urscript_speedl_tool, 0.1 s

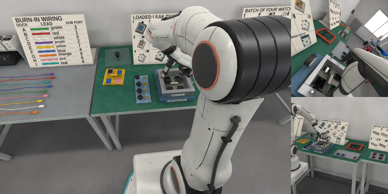R 178 554 553, 0 100 -1, 99 0 10, 98, tips 21 -15 175, 21 145 177, 9 62 105, -14 57 93, -31 55 85. Base. Head -6 54. Camera 673, 0 81 59, 100 0 0

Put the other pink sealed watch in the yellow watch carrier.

speedl(in_tool([-0.005, 0.042, -0.051, 0.00, 0.00, 0.00]), a=5)
rq_move(100)
set_thumb([0.001, 0.057, 0.001])
set_index([0.001, -0.058, 0.006])
set_middle([0.000, 0.000, 0.000])
set_ring([0.000, 0.000, 0.000])
set_little([0.000, 0.000, 0.000])
set_base([0.000, 0.000, 0.00])
set_head([0.00, 0.00])
